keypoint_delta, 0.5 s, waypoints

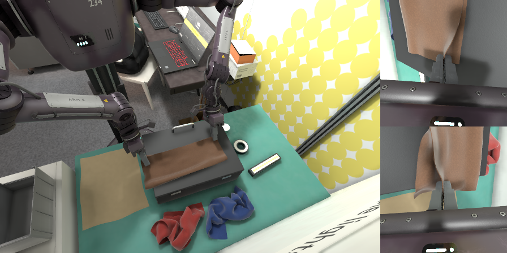R -137 703 315, 36 84 -42, 31 -53 -79, 2. L 149 702 442, 16 85 -50, -31 53 79, 2. Base. Camera 848, 5 82 58, 100 -6 0

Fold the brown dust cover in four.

R505485492498502503496507510 L508481483498502506496508512 B500500500
